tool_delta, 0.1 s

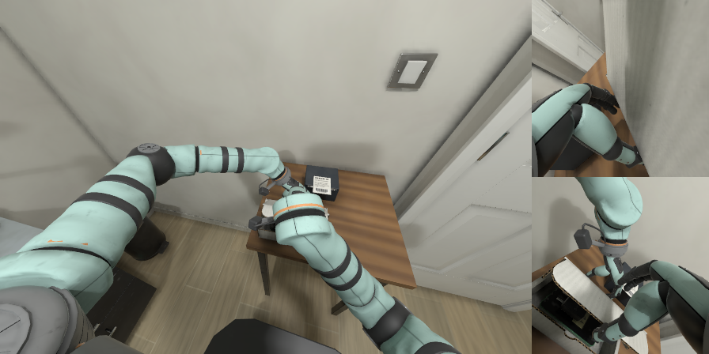R 57 394 264, 3 99 16, 23 -16 96, 68, tips 12 -1 105, 18 80 106, 3 80 105. L 83 514 375, 0 100 0, -99 0 16, 68, tips 13 1 104, 18 -80 105, 3 -79 105. Base. Camera 1353, -3 71 70, 100 4 0

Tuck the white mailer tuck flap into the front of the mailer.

R500508496502500499501t500500500i500500500m500500500 L499500499500500499501t501501500i501500500m500500500 B500500500
